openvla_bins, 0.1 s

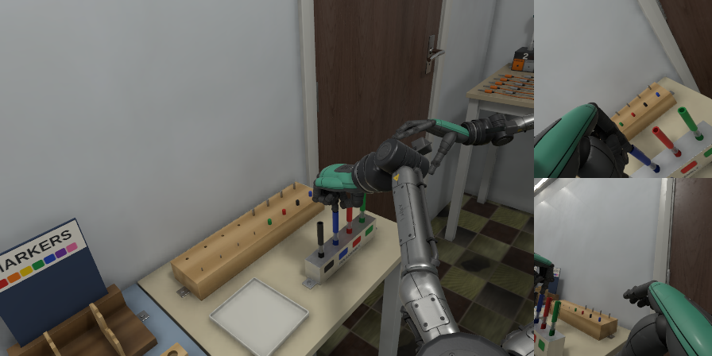R 371 -62 958, -73 69 1, -69 -73 -2, 96, tips 15 -12 123, 21 106 124, 4 106 125, -13 107 122, -28 104 102. L 138 59 781, -6 75 66, 64 53 -55, 0, tips 21 -44 80, 17 -48 124, 6 -44 74, -10 -40 66, -22 -39 60. Base. Camera 610, -10 -86 -51

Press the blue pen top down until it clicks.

128 128 128 128 128 128 255 128 128 128 128 128 128 128 128 128 128 128 128 128 128 128 128 131 130 128 128 128 0 128 128 128 128 127 128 128 128 128 128 128 128 128 128 128 128 128 128
